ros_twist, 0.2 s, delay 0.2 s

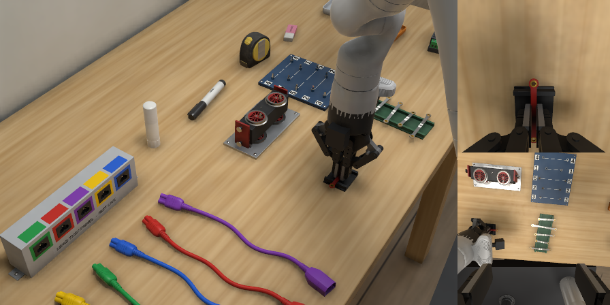R 435 -148 1143, 0 0 -100, 0 -100 0, 85. L 380 31 831, 0 0 -100, -100 8 0, 5. Camera 152 824 1584, 37 -64 -67, -87 -50 0

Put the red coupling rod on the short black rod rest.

right_twist: {linear: {x: 0.000, y: 0.000, z: 0.000}, angular: {x: 0.00, y: 0.00, z: 0.00}}
right_gripper: {position: 0.085}
left_twist: {linear: {x: 0.000, y: 0.000, z: 0.000}, angular: {x: 0.00, y: 0.00, z: 0.00}}
left_gripper: {position: 0.037}
